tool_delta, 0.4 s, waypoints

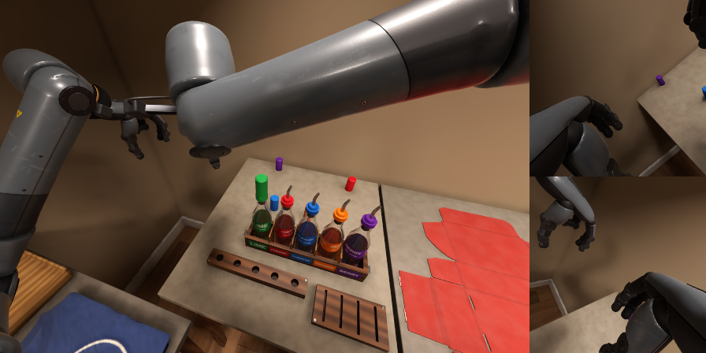R -106 250 364, 0 100 5, -17 -5 98, 46, tips 17 16 124, 26 78 125, 6 78 124, -13 40 66. L -290 283 448, 2 100 6, -37 7 -93, 64, tips 16 -6 123, 27 -87 125, 6 -87 125, -13 -40 66. Base. Head 8 41. Camera 602, 0 66 75, 100 0 0

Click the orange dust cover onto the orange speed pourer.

R493501498500500497497t500503500i500499500m500499500r500500499 L500500500t500500500i500500500m500500500r500500500 B500500500 E501500
